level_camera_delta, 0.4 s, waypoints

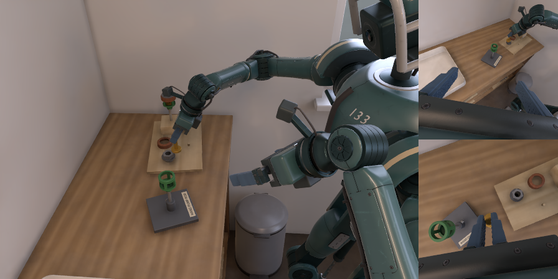R -137 703 939, -46 89 9, 17 -1 99, 12. L 75 457 513, -54 63 55, 76 9 65, 110. Base. Camera 905, -2 61 79, 100 4 0

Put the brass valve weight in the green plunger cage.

R492478381500481501495 L500500500 B500500500
